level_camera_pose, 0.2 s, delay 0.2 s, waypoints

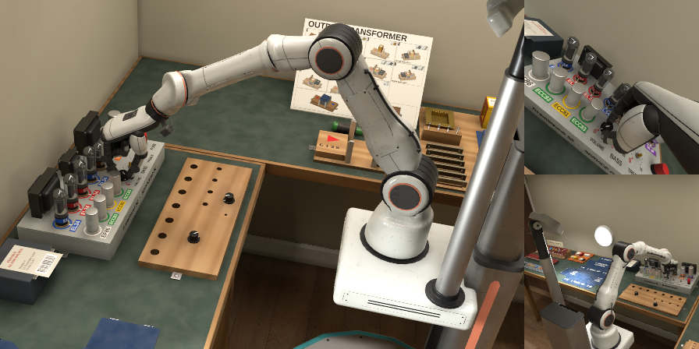R -274 1074 1468, -5 100 0, -100 -5 3, 7, tips 22 45 176, 23 82 177, 9 64 89, -14 61 79, -31 60 72. Base. Camera 1152, 5 58 81, 100 -9 0
R431769617495600500400495503007t500500500i500500500m500500500r500500500l500500500 B500500500

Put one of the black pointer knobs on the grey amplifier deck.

R431768617495600500400495503000t502523493i504479492m500499500l501500501
